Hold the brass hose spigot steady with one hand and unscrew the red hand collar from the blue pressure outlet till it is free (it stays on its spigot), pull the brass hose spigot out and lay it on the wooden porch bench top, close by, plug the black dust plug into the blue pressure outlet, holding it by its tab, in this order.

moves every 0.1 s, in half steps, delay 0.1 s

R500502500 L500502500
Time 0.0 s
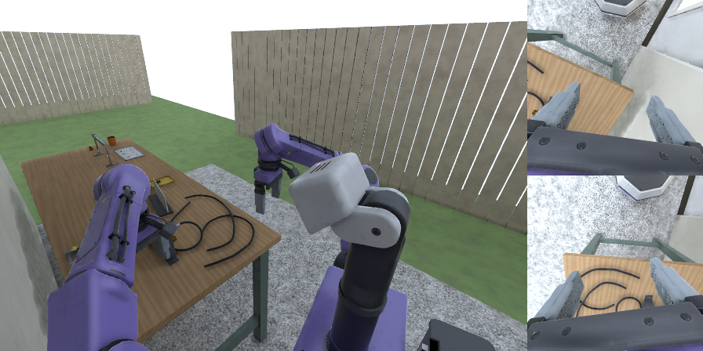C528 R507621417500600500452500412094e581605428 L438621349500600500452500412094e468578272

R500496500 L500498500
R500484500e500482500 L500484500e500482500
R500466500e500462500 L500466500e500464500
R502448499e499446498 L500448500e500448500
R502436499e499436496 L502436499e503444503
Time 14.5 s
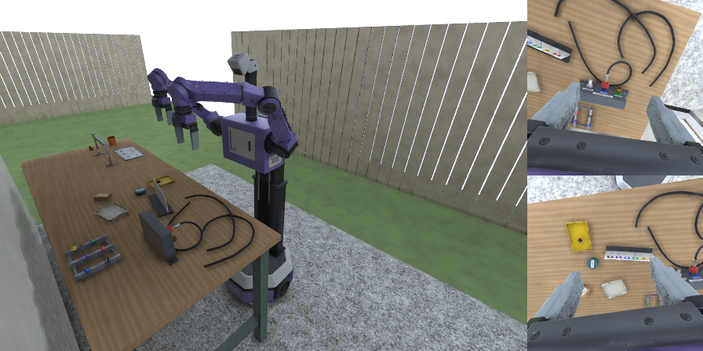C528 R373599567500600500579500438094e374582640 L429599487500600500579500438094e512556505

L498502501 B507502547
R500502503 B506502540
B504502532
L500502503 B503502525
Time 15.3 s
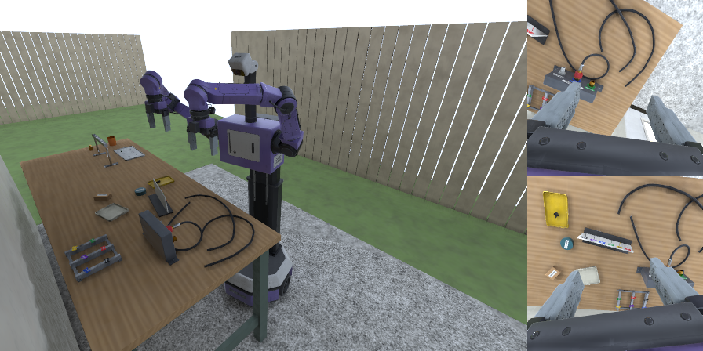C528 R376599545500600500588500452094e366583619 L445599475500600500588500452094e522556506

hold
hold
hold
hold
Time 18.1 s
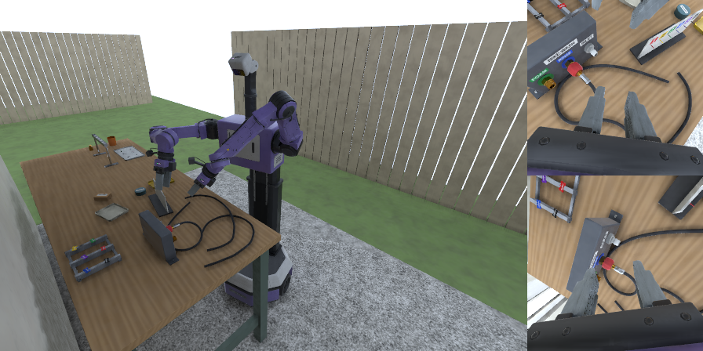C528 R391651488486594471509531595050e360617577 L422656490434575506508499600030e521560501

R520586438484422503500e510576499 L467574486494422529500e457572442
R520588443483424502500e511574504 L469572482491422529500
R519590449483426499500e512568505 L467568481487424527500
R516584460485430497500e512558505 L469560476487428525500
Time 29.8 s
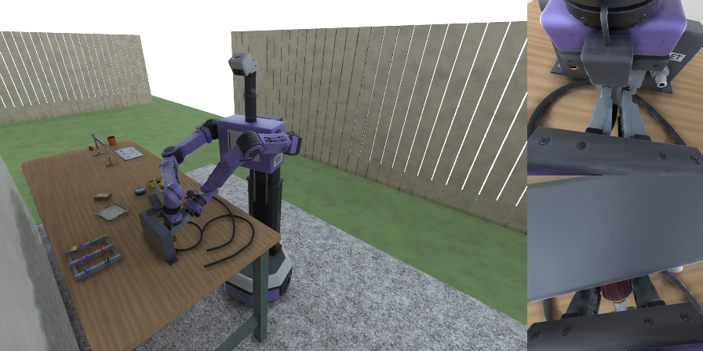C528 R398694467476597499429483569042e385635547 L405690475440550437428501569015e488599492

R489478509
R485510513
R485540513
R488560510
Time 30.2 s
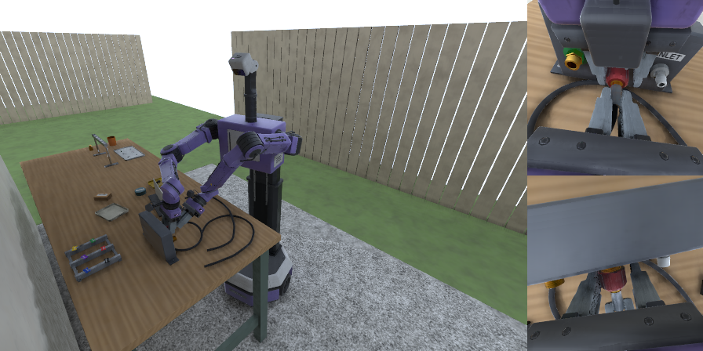C528 R397692468476597499429483569042e383635548 L405690475440550437428501570015e488599492

R489566509e504528507
R497550500e511524498
R505530493
R511496488
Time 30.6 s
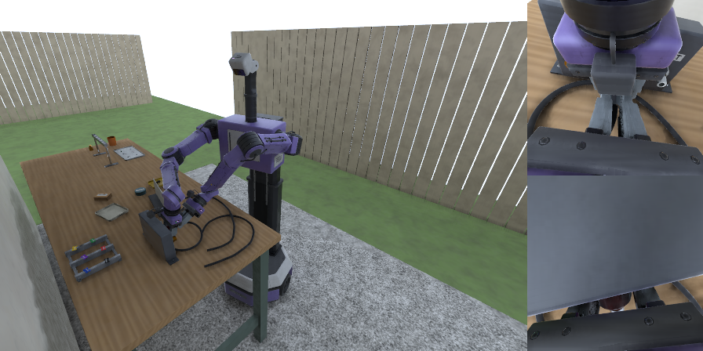C528 R396701469476597500429483568041e384638549 L405690475440550438428500570015e488599492

R514466485
R514444485
R514440488e501474492
R505454496
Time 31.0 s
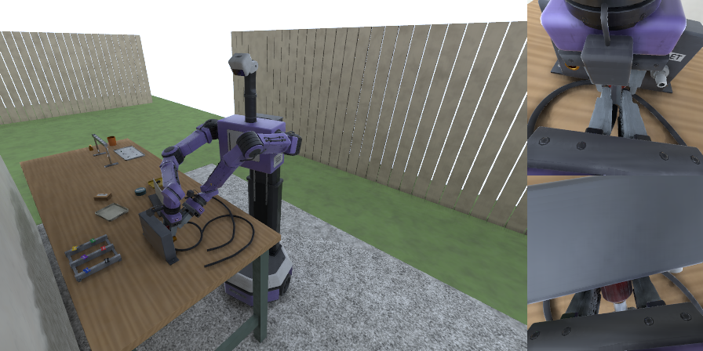C528 R398694467476597499429483569042e385635547 L405690475440550437428501569015e488599492

R491478511
R485510513
R485540513
R488560510
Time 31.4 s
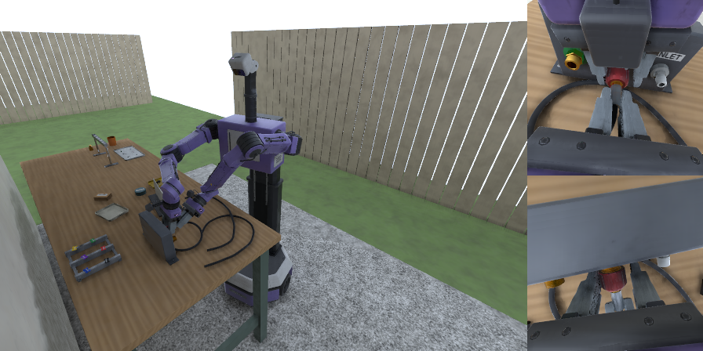C528 R397692468476597499429483569042e383635548 L405690475440550437428501570015e488599492

R489564509e504530507
R498550501
R505530493
R511496488
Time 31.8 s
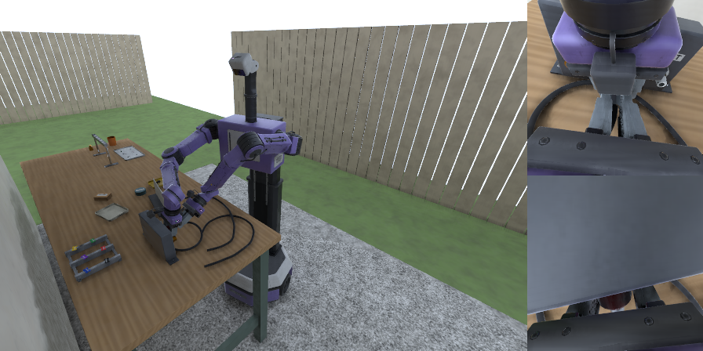C528 R396700469476597500429483568041e384639549 L405690475440550438428500570015e489599492

R514466485
R512446487
R512440487e502474487
R503456497e494486500
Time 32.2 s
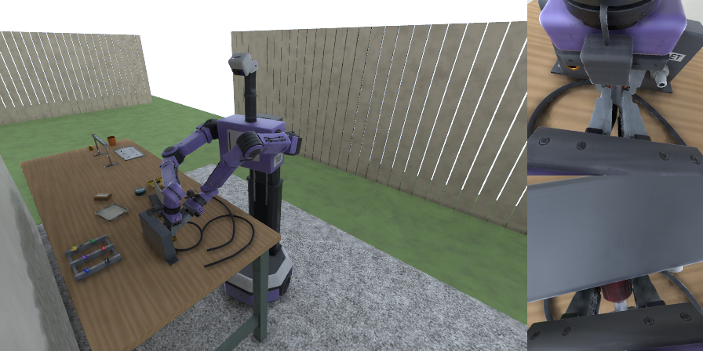C528 R397695468476597499430483569042e385637548 L405690475440550437428501569015e488599492

R489478509
R485510513
R486540512
R488560510
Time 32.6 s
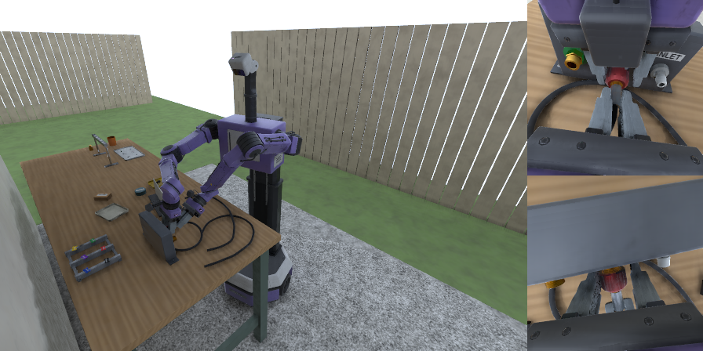C528 R397692468476597499429483569042e383635548 L405690475440550437428501570015e488599492

R489564509
R498550501
R505530493e518514490
R511498488e517502486
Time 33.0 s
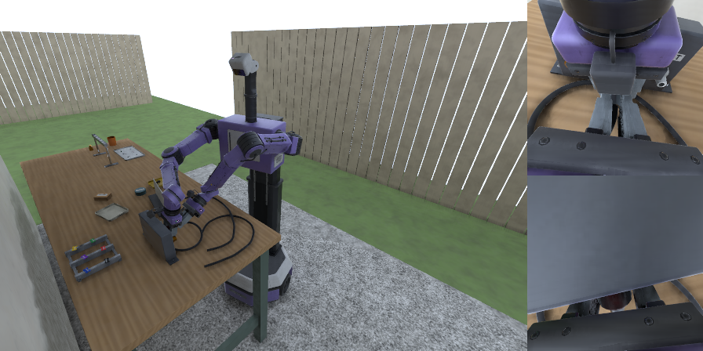C528 R396701469476597500429483569041e384639549 L405690475440550438428500570015e489599492

R512468487e509488487
R512446487e502476487
R512440487e499472490
R503454497e493480498
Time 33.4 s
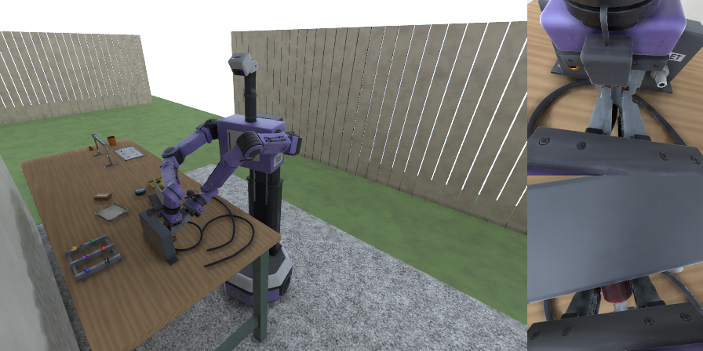C528 R397695468476597500430483569042e385637548 L405690475440550437428501569015e488599492

R491478508
R486510515
R486540515
R489558512
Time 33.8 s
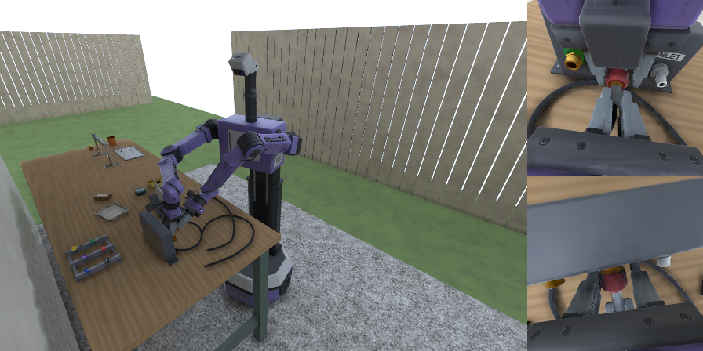C528 R397692468476597499429483569042e383635548 L405690475440550438428500570015e488599492

R491564511
R498550501e511522498
R506532495e518516490
R512496490e515500487
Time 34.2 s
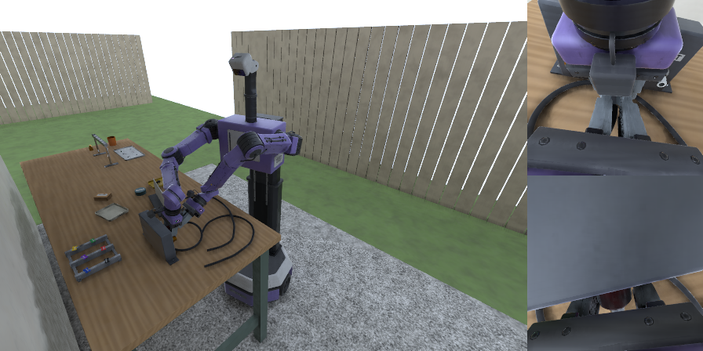C528 R397701469476597500429483568041e384639549 L405690475440550438428500570015e489599492

R514466488e508484485
R515446487e502476490
R516440488
R513458491
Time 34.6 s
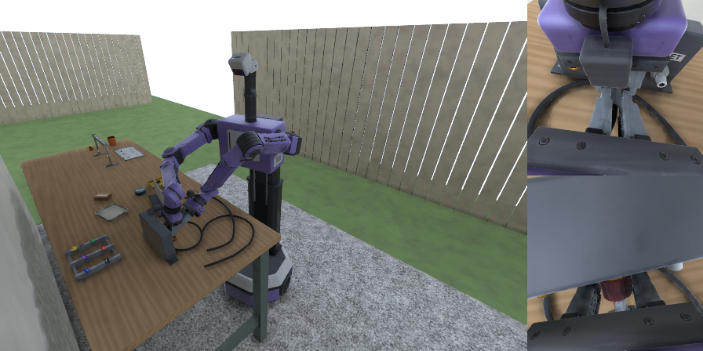C528 R398694468476597499429483569042e385636547 L405690475440550437428501569015e488599492

R506478495
hold
hold
hold
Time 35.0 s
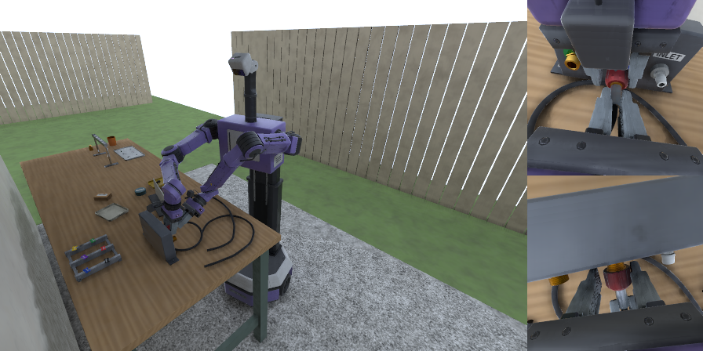C528 R399691468476597500429483569042e385635547 L405690475440550437428501569015e488599492

R494498502
R485500507
R482518510
R484542512
R487558509e499528511
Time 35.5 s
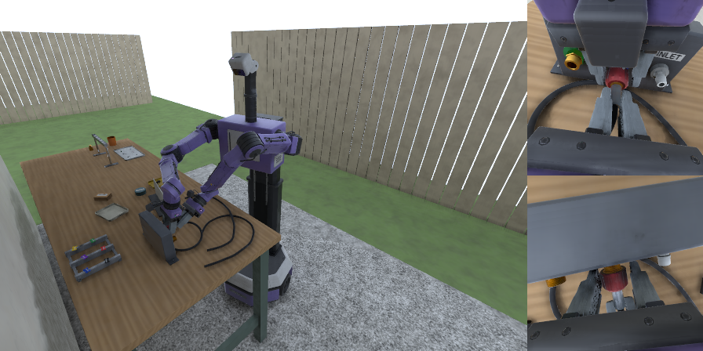C528 R397692468476597499429483569042e383635548 L405690475440550438428501570015e489599492

R488564508e504532507
R497550500
R505532493
R509496489
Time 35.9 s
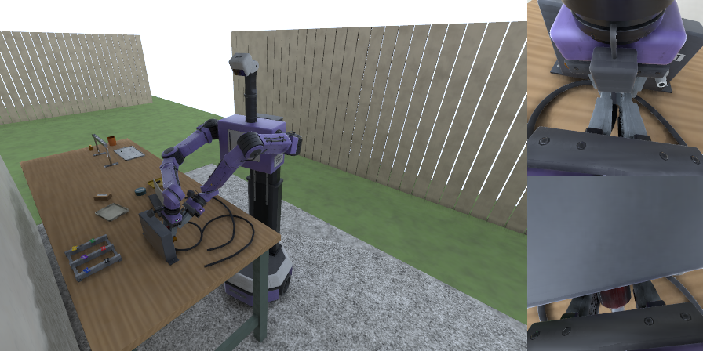C528 R396700469476597499429483568042e384639549 L405690475440550438428500570015e489599492

R512466487
R512446487
R514440488e502474490
R503454497e496486498
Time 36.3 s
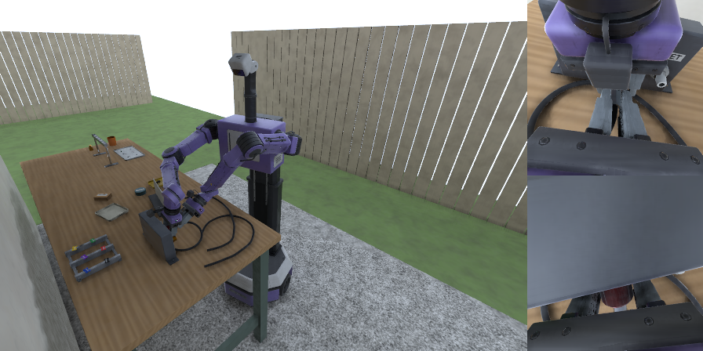C528 R397696468476597500430483569042e385636547 L405690475440550437428501569015e488599492

R491476508e487494509 L500506500
R486512515
R486540515
R489558512
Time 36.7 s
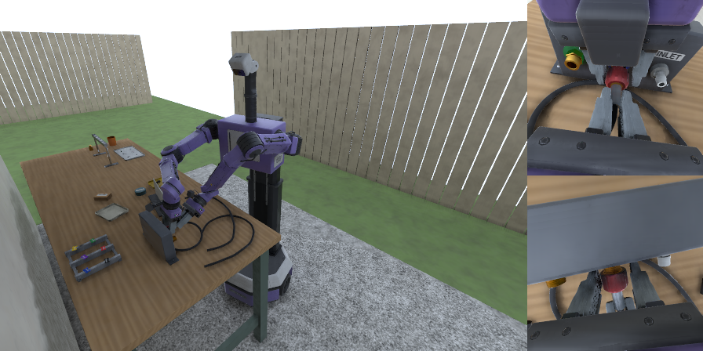C528 R397691468476597499429483569042e383635548 L405690475440549438428500570015e488599492

R489562509
R498550501
R506530495e516512491
R514494488e515502490
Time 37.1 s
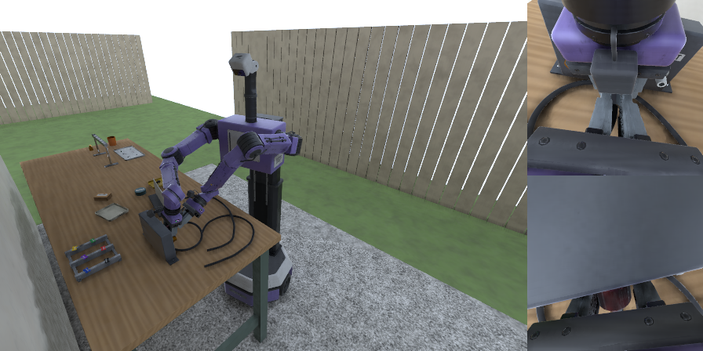C528 R396701469476597500429483568041e384639549 L405690475439550438428500570015e489599492

R515464487e508488491
R515448490e501478492
R515444490e501474489
R512460492
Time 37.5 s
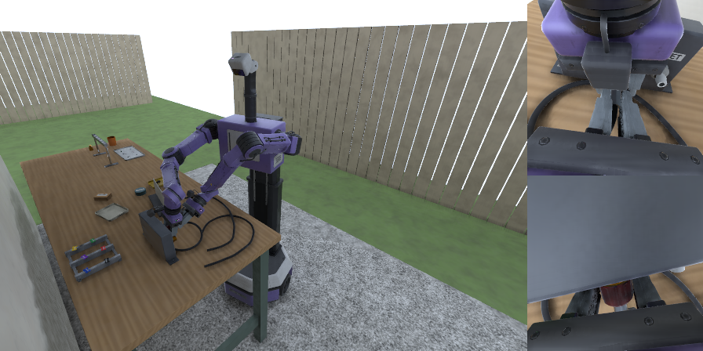C528 R398696468476597500429483569042e385638548 L405690475440550437428501569015e488599492

R506480495
hold
hold
hold
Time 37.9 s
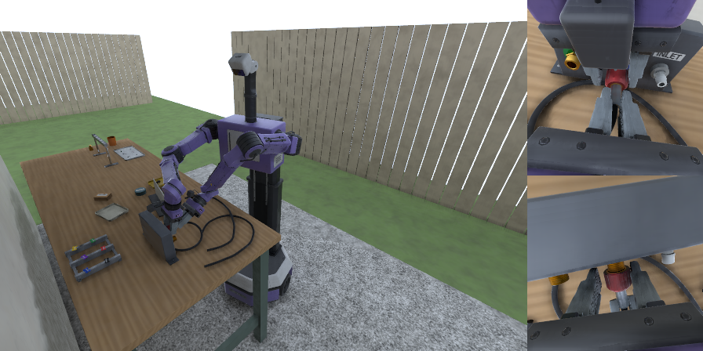C528 R399691468476597500429482569042e385635547 L405690475440550437428501570015e488599492

R502488499 L504504505
R503474503 L509504508
R507452505 L515504514
R514436507500502500485e492470499 L520504520
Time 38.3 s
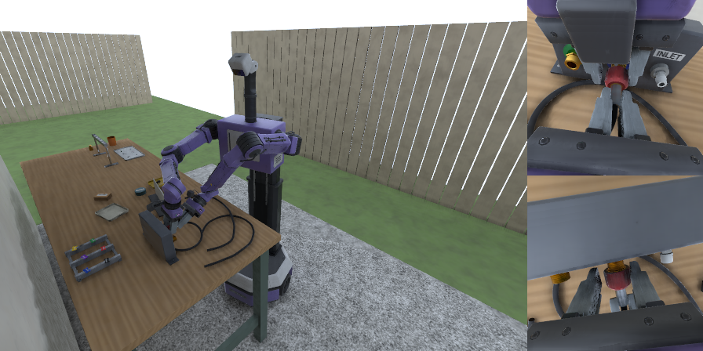C528 R399689467476597500429483568041e384633547 L405690475440549437428501570015e489598492

R512424511500514500500e493464498 L527504525502500499500
R503420519498530501500e490454498 L533504532
R484414543497550500500e469444516 L538504538
R467408568496566501500e451432535 L537504537
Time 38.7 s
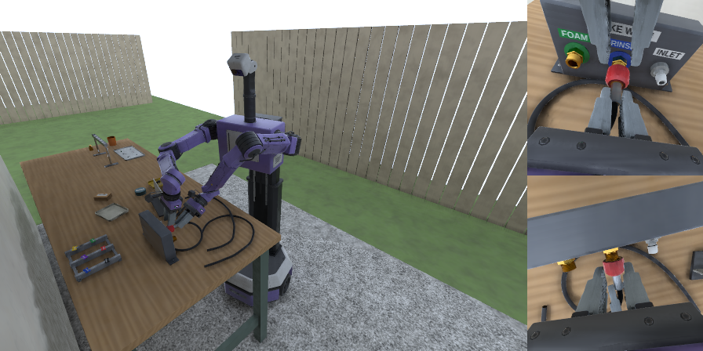C528 R399678469476597501434483573026e383629547 L406691476439549437429500570016e489598492

R451414593497578500500e433426558 L529514530
R438428606497582500500e429426577 L512528516
R429448614497584500500e431432589 L505546509e493540492
R428458618498584501500e435440599 L503552503e500552484
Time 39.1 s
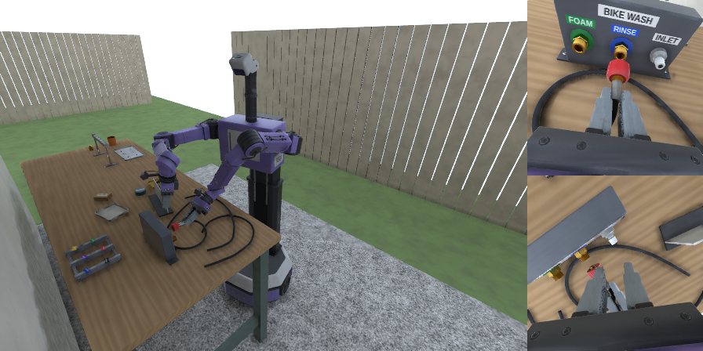C528 R393663482478597507469486594026e373617555 L411692481440550438429500570015e488597493

R429468622498584501500e441450606 L504548502e503552485
R431472625498584501500e449458613 L504538502e498536494
R430480627498584501500e457466619 L503528503
R428486628500584500500e466476619 L501520502
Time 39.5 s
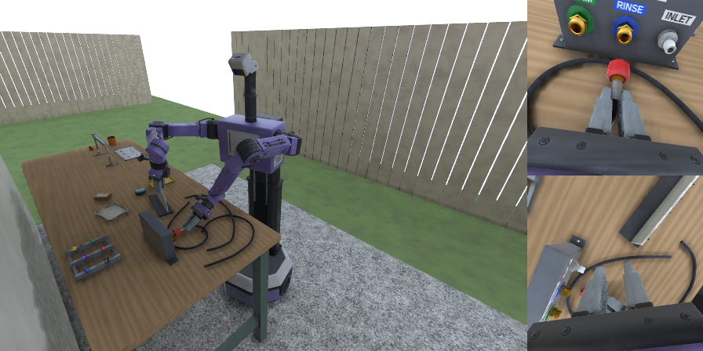C528 R381656502482597514516489598026e362608573 L412700481440550438428501570015e488605491

R427494627501584502500e474484623
R429498625501582502500e481498622 L502506499500500500513
R430504624501582504500
R431506625501582504500
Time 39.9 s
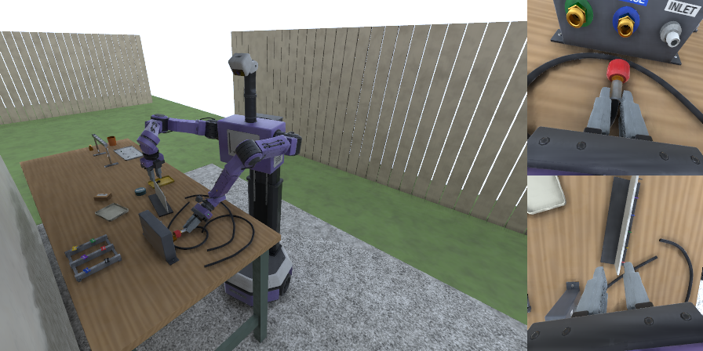C528 R367654525491597520565491575026e356606599 L412702482440550438429501570028e487607491

R431512625501584504500
R431516625503584503500 L500500500
R430522624503584503500 L500482500
R432528623503584503500 L503460500
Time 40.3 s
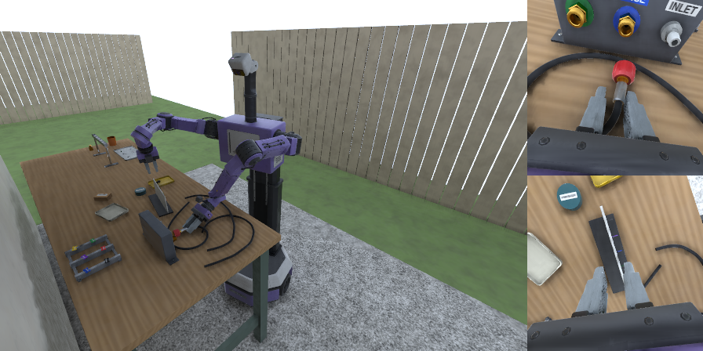C528 R355656546499597522593493536026e358611620 L412702482440550438429501570028e487607491

R433534621504582505500 L516428497505500496500
R435540620504582505500 L533406492508500493500
R436546619504582505500 L561402485511500491500
R438552617505584503500 L586412481512500490500e601398476
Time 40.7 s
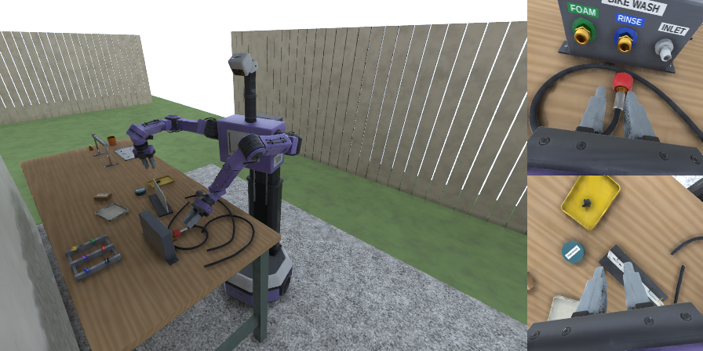C528 R345660564507597522600494495026e362617633 L414692481441552439428501570028e492598489

R441564615505584503500 L607430474512500487500
R444574609505584503500 L620446470512500487500
R452588600505582503500e539526548 L626460468512500487500
R460598588505580503500e534520539 L627468469514498488500
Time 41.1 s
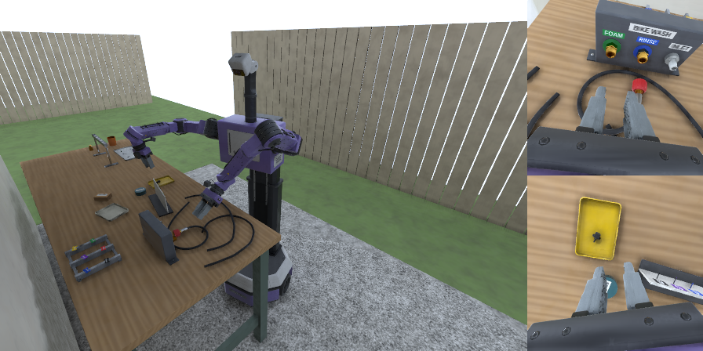C528 R335670583516597518586496448026e369625644 L430679477444560443429501570028e510583485

R471602567504576502500e526518527 L618476472512498490500
R482598547504570502500e520522517 L604484476511498488500
R492584528504556502500e511514509 L582490482508500491500
R497566515504540502500e508510506 L561496485506500492500
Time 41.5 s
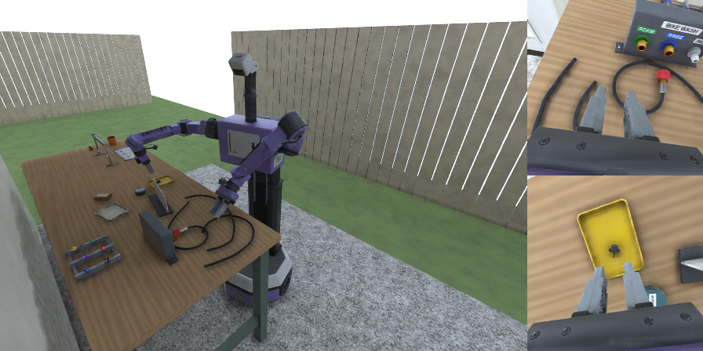C528 R329686596522597513554498416026e374628650 L450673473449567447428500570028e532575484

R500542506501522502500 L537500491505500496500
hold
hold
hold
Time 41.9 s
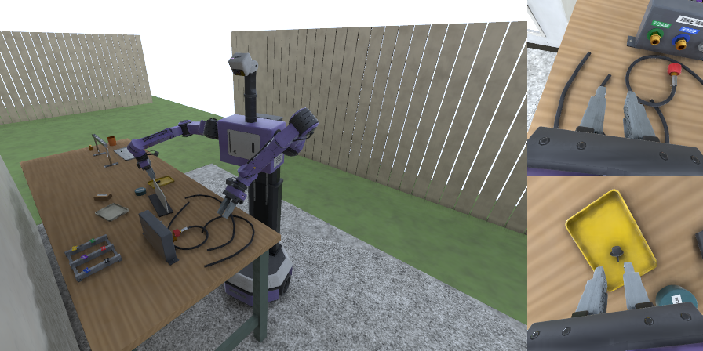C528 R329694597524597510538500407026e375630650 L458673471450570449429500570028e541573486

R500502500
hold
hold
R505518496500502500497
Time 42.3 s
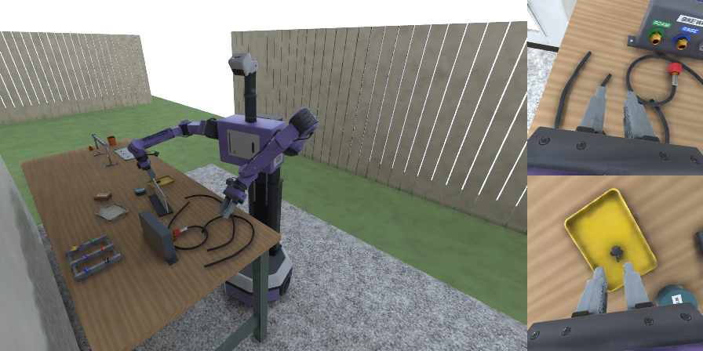C528 R329694597524597510538500408026e375630650 L458673471451571449428500570028e541573486

R509534495
R510548496500504500500
R510550499500504500500
R508540501500504500500
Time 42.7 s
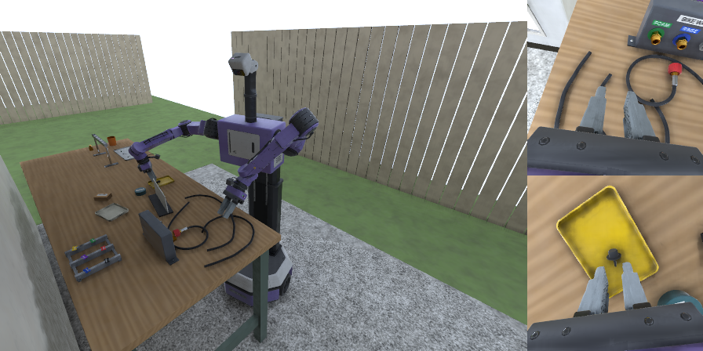C528 R330699597524597509537500407023e375630650 L458673471451571449428500570028e541573486

R507526502
R504514502
hold
hold
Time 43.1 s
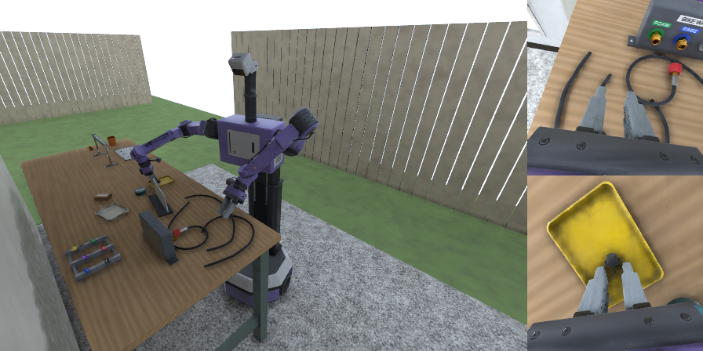C528 R331704597524597509535500406023e375630650 L458673471451571449428500570028e541573486

R500502500500502500491
hold
hold
hold
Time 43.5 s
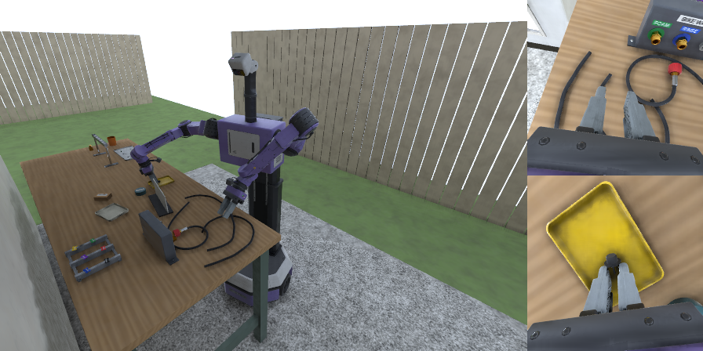C528 R331704597524597509535500406014e375630650 L458673471451571449428500570028e541573486

R500502500500500500486
hold
hold
hold
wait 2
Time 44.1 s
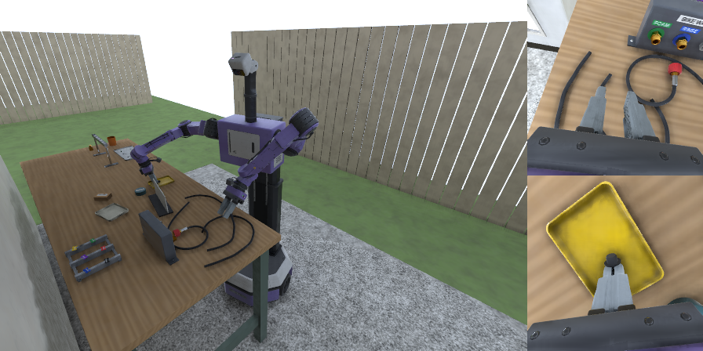C528 R331704597524597509535500406002e375630650 L458673471451571449428500570028e541573486

R502504499
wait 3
R500482500498486501500
R502456499498472504500
R506416492497452505500
R513388481497438505500e507496508
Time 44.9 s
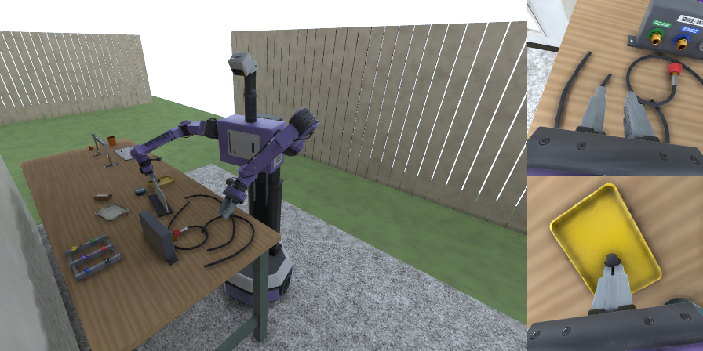C528 R331699597522597510543500410002e376630651 L458673471451571449428501570028e541573486

R522372468497426505500
R530372453498422504500
R541380438497422503500
R548390424497422503500
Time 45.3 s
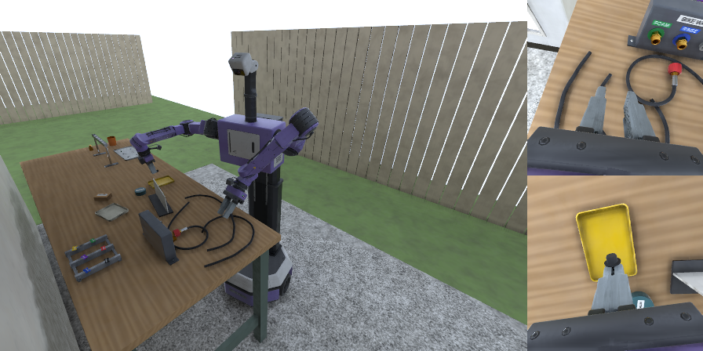C528 R335678591513598515576500435002e375628651 L458673471451571449428500570028e541573486

R557402413494422502500
R564412403494422502500
R568426396493422501500
R573436389492422499500
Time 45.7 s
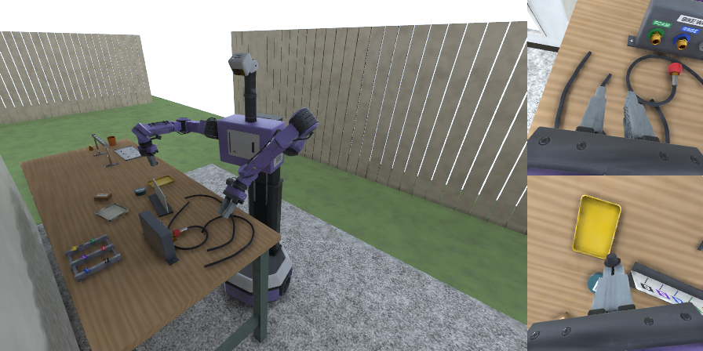C528 R344661577503599516597501475002e369622644 L458673471451571449428501570028e541573486

R576446386493422498500
R578454382493422498500
R579464381492422497500
R581474377492422497500
